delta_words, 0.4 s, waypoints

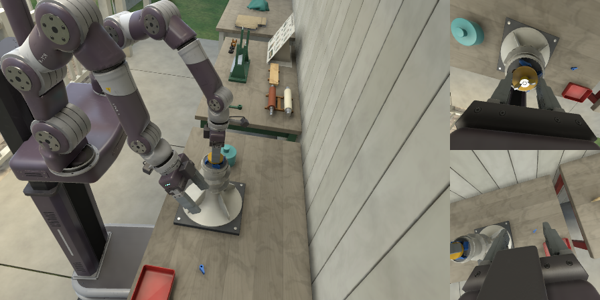R -23 626 494, 60 79 -13, -22 1 -98, 73. L 21 695 747, 0 100 1, -1 1 -100, 51. Base. Camera 988, 5 67 74, 100 -8 0

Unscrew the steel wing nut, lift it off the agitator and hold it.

R right 0 L right 0 cw 13 close 50
